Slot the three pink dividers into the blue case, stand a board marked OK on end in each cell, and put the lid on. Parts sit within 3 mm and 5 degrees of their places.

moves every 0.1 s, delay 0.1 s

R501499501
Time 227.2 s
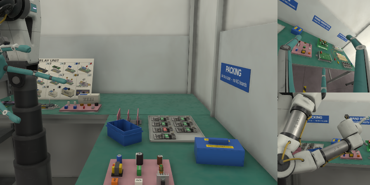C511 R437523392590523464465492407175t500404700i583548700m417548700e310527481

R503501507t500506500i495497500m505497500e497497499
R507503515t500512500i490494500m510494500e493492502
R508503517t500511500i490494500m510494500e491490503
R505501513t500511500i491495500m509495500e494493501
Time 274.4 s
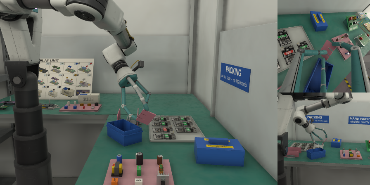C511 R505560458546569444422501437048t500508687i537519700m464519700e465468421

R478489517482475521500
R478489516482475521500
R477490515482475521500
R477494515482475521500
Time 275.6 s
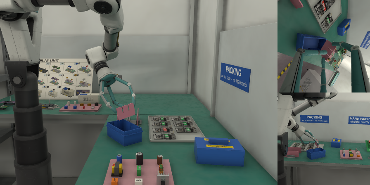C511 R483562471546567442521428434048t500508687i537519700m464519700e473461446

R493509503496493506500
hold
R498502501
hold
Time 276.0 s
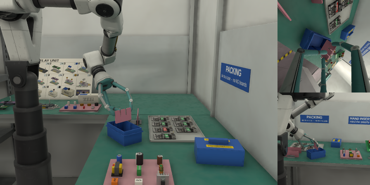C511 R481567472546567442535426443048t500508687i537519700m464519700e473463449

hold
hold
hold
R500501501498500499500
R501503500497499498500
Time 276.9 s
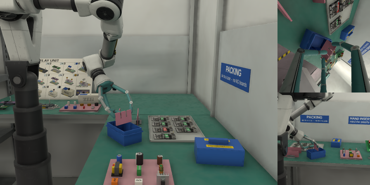C511 R481569472548565441534424445048t500508687i537519700m464519700e473465451

R498505501
R498504501499499501500
R498504501498499502500
R499505501498500503500
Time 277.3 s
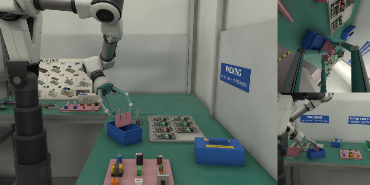C511 R481571472548565441534424445048t500508687i537519700m464519700e473467452

R500506501498500503500
R501506501498500503500
R500506502498500502500
R500506502
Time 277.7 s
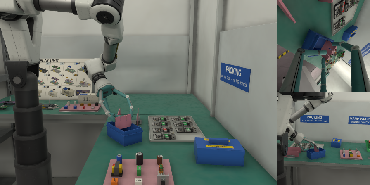C511 R481573472545565439537424447048t500508687i537519700m464519700e473469453

R499506502
R499506501
R499506500
R499506500
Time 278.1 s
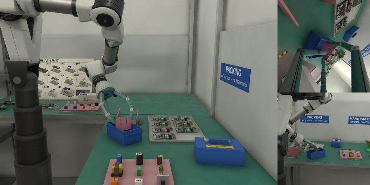C511 R481575472545565438538424447048t500508687i537519700m464519700e473470454

R499504501
R499502501
Rt500504500
hold
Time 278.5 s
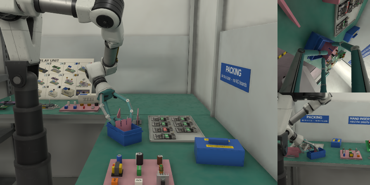C511 R481577472545565438538424447049t500510685i537519700m464519700e473472454

Rt500503500
Rt500505499i506503500m496502500
Rt500505498i508504501m492504501
Rt500506497
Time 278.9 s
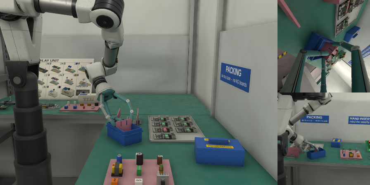C511 R481577472545565438538424447056t500516685i539521700m462520700e473472454

Rt500506497i506504500m494504500
Rt500506497i503504499m497504499
Rt500505497m498503499
Rt500505497
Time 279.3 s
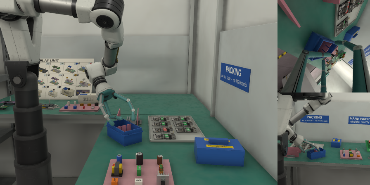C511 R481577472545565438538424447074t500524681i547526700m454526700e473472454

Rt500505498
Rt500504498
Rt500505498
Rt500504498
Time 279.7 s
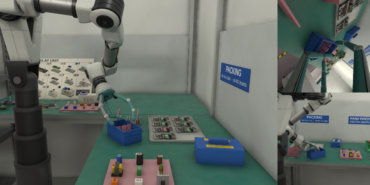C511 R481577472545565438538424447079t500530678i547527700m454526700e473472454

hold
hold
R499492501
R499483501
R499471501
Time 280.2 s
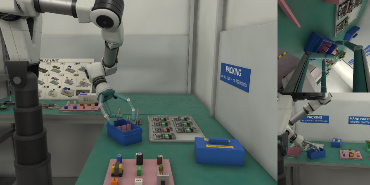C511 R481577472545565438538424447081t500533676i547527700m454526700e473472454

R500464501
R499465501
R499471501
R499482501
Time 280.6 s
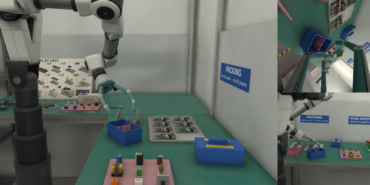C511 R481567472545565439538424447081t500533676i547527700m454526700e473464452

hold
R500496501
hold
hold
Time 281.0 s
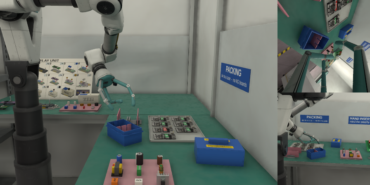C511 R481562472545565439538424447081t500533676i547527700m454526700e473461451

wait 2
R499499504502502499500t500442523i495498500m505498500
R498499507506505497500i490495500m510495500
R498500513512511494500i490494500m510494500
R497500518517517491500i490494500m510494500
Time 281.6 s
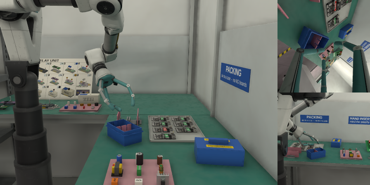C511 R481562473544566439536425445061t500485698i542524700m459524700e473461450

R497500523521521490500i489494500m511494500
R497500525522524489500i489494499m511494499
R497501525522526490500i489494499m510494499
R497501525522527490500t500504499i496498499m504498499
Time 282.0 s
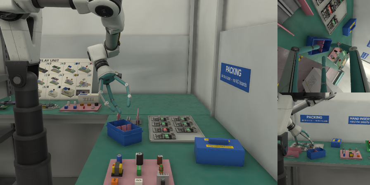C511 R480563480539574445513437424046t500476699i528516700m473516700e473464446

R497501526522527491500t500500501i500499500m501500500
R497501526521528491500t500500501i499499500m501500500
R497501526520529492500t500504499i493496499m506496499
R497501526520530493500t500499500i499500501m500499501
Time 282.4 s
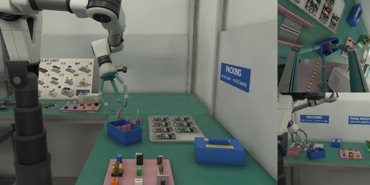C511 R479564489531583454480459411039t500476700i524513699m477514699e472469442

R497501526519530494500i500500501m500500501
R497501526519531495500
R497501526517531496500t500499500
R497501527517532496500
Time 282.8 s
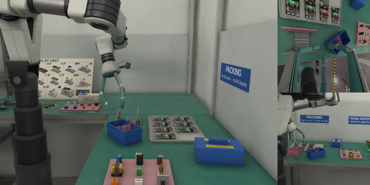C511 R477566498523591465447481418036t500476700i521512700m479512700e471474440

R497502527516532497500
R497502527516532498500
R498502526514533500500
R498502526514533501500
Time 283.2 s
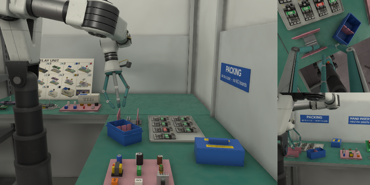C511 R476567508515596476419498442036t500475700i521512700m479512700e469481438

R498502526513534502500
R497503524512533502500
R498507519510530503500e495515498
R499509514508524503500e495513496
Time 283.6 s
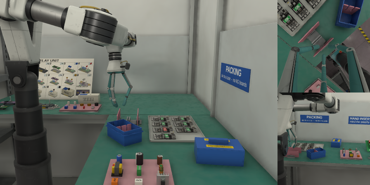C511 R475568517505599487402502478036t500475700i521512700m479512700e468487438

R499510508505516502500
R499508504503509501500
R499505502
hold
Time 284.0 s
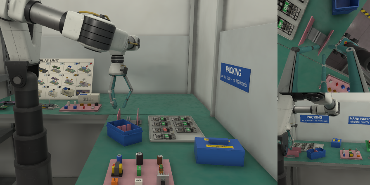C511 R474571521500600494400500501036t500475700i521512700m479512700e466491438

hold
hold
R499503501t500504500i497498500m503498500
R499507501501499500500t500506500i495497500m504497500
R499512501t500506500m505497500
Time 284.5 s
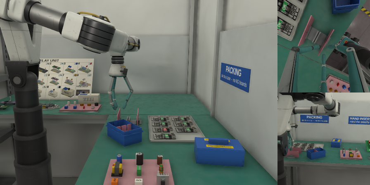C511 R474572521500600494400500502035t500476700i520512700m480512700e466492437

R499513500t500506500i495497500m505497500
R499511501t500506500i495497500m505497500
R499507501t500506500i495497500m505497500
R499503501t500506500i495497500m505497500
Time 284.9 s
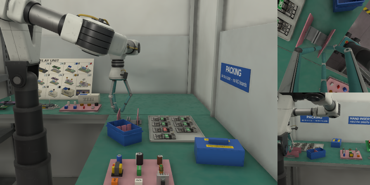C511 R474577521500600495400500501018t500485700i514508700m486508700e465494437

Rt500506500i495497500m505497500
Rt500506500i495497500m505497500
Rt500501500i495497500m505497500
Rt500500499i495496499m500500499
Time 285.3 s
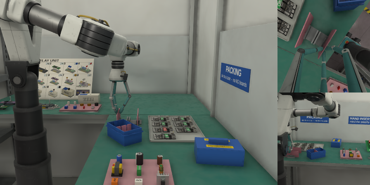C511 R474578521500600495400500501006t500492700i508505700m492505700e465494437

Rt500505498i497497498m503498498
Rt500511497i494496497m507495497
Rt500514495i490493495m512492495
Rt500514495i488490494m513490494
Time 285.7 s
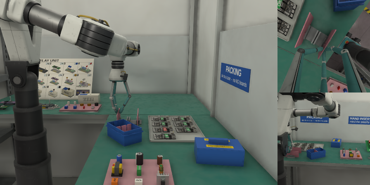C511 R474578521500600495400500501002t500492700i505505700m494505699e465494437

Rt500513495m511490495
R499496501
R499491501
R499482501
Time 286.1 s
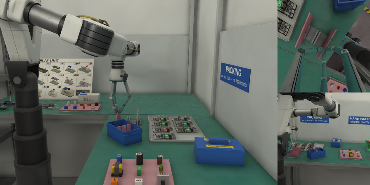C511 R474578521500600495400500501000t500493699i505504699m495504699e465494437

R499473500
R500466495500498500500
R501463488500495500500
R504468474501490500500i489489494m510489495
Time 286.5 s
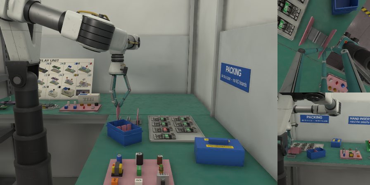C511 R475568520500600495400500500000t500493699i505504699m495504699e466491436

R506477460501485501500
R509486449501481501500
R510491443501479501500
R510493441502478501500
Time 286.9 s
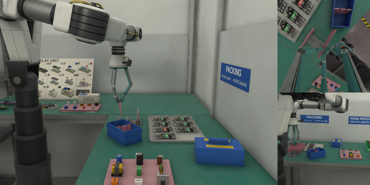C511 R477561507500600497402500482000t500493700i505504699m495504699e464485424

R510494441502478501500
R510494441502478501500
R510495443501478501500
R509498450501481500500
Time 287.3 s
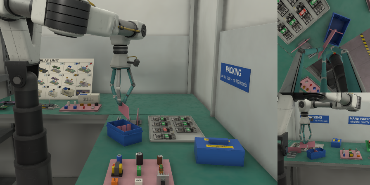C511 R481559486500600500409500458000t500493700i505504699m495504699e454481405

R506501461501484500500
R504503476501490500500
R502504488500494500500i490489494m509489495
hold
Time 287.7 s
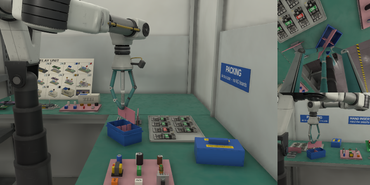C511 R484560473499600501418500442000t500493700i505504699m495504699e446479394

hold
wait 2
R499500501
R499503501500500501500
R499505501i491489495m508489495
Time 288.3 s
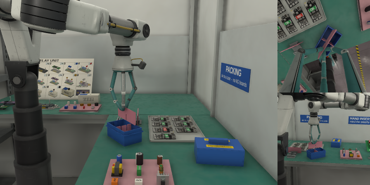C511 R484561473499600501419500441000t500493700i505504699m495504699e445479393

R499506501
R499506501
R500506501
R500506501
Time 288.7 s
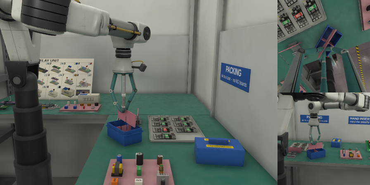C511 R484563473498600501419499441000t500493700i505503699m495503699e445480394

R500505500
R499505500499500500500
R499504500
R499505502498500499500
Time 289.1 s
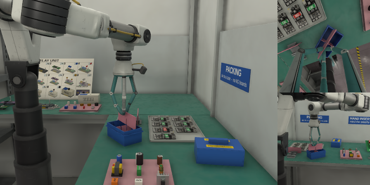C511 R484565472498600501419499441000t500493700i505503699m495503699e445481394

R498505503497500498500i492489495m507489496
R498506503497500498500
R498506503497500498500
R498506502497500498500
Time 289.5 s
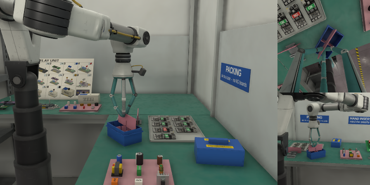C511 R484567473500600498419499441000t500493700i505503699m495503699e446482395

R498506502
R498506501
R499506501
R499506501
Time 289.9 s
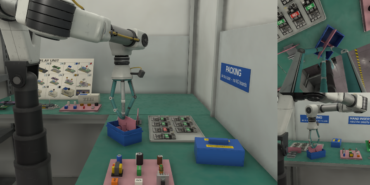C511 R484570473501600495419498441000t500493700i505503699m495503699e447482396

R499506501e499500499
R499506501
R499506501
R499506501
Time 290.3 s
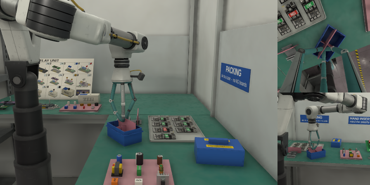C511 R484572473501600495419498441000t500493700i505503699m495503699e447483397

R499507501
R499506501
R499506501
R499506501
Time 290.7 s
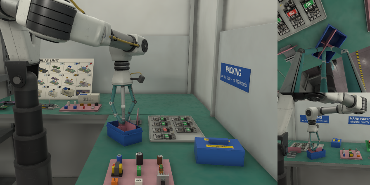C511 R484575473501600495419498441000t500493700i505503699m495503699e447484397

R499506501
R499506501
R500506501
hold
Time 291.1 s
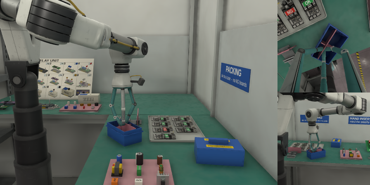C511 R484577473501600495419498441000t500493700i505503699m495503699e447485397

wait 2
Rt500508497i496493497m504493497
R499499501t500501500i499499500m501499500
Rt500499500i501500500m499500500
Rt500499500i502501500m499501500
R499496501t500498500i502501500m498501500
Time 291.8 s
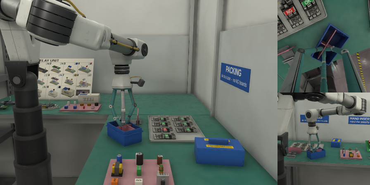C511 R484578473501600495419498441003t500491700i505504699m494504699e447485398

R500490501t500498500i503501500m497501500
R501480504500502500500t500493499i508504500m493503500
R502473509500504500500t500489499i512506500m489506500
R505474523500508500500t500488500i512506500m489506500
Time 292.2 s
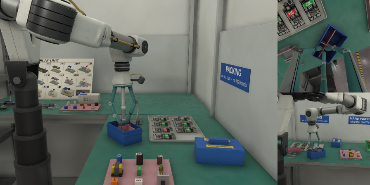C511 R484574473501600496418499442015t500485699i511507699m488507699e447484397

R508479537500513500500
R513488551500518500500
R515494558500521499500
R516499562500522499500
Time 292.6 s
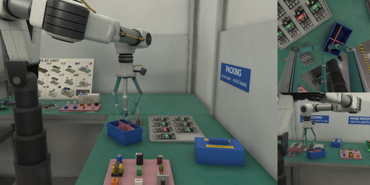C511 R487568486501600496410499456036t500475700i521512699m479512699e454484405

R517500564500523499500e527507556
R517501563500523499500
R516502561500523499500
R513505552500520499500
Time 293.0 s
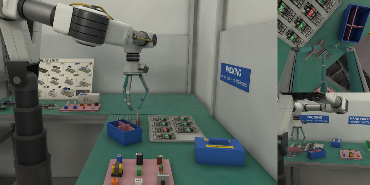C511 R493568507500600495402499482036t500475700i521512699m479512699e463486425

R510508541500517499500
R506509526500511499500
R503508513500506499500
R500505505
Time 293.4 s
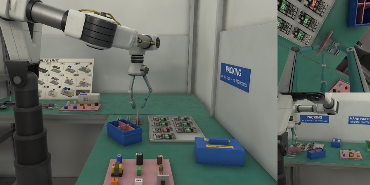C511 R497571520499600495400499500036t500475700i521512699m479512699e467489440

hold
hold
hold
R499503501t500503500i499499500m502499500
R500507501500501499500t500505500i497498500m504498500
